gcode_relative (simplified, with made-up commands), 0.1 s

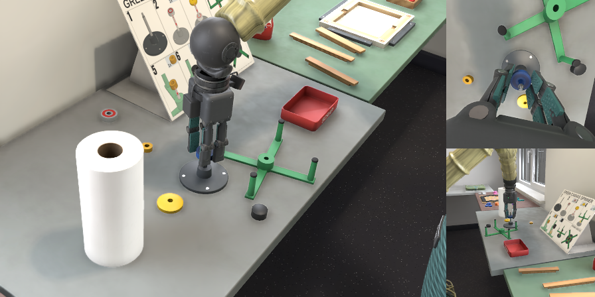R 651 -20 76, 0 0 -100, -81 58 0, 35. Camera 299 802 779, 28 -74 -62, -90 -42 9

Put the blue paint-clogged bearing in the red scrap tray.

G91 G1 X-0.2 Y0.5 Z17.8 A0.0 B0.0 C0.0 S21.3
